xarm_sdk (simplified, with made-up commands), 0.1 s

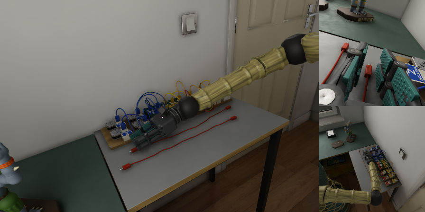R 704 185 762, 10 96 -25, 99 -10 0, 25. Base. Camera 182 390 1174, 76 -46 -46, -56 -82 -11
arm.set_servo_cartesian([704.3, 184.5, 762.3, 179.4, -75.8, 84.7])
arm.set_gripper_position(189)
base.move(0.0, 0.0, 0.0)

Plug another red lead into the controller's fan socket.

arm.set_servo_cartesian([706.0, 188.1, 753.1, 179.4, -75.8, 84.9])
